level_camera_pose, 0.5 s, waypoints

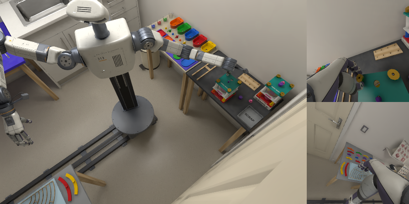R -673 872 312, 0 100 0, 30 0 -95, 96, tips 15 -12 123, 21 106 124, 4 106 125, -13 107 122, -28 104 102. L 466 1109 807, 1 100 0, -50 0 -87, 21, tips 15 -28 125, 24 -63 126, 7 -65 125, -10 -41 66, -22 -39 60. Base. Camera 1276, -5 88 47, 100 6 0
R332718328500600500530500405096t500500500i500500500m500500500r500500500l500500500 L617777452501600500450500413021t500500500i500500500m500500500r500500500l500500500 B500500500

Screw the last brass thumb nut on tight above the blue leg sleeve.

L617778452500600500405500470004t501489496i499507498m500504498r500500497l501500497
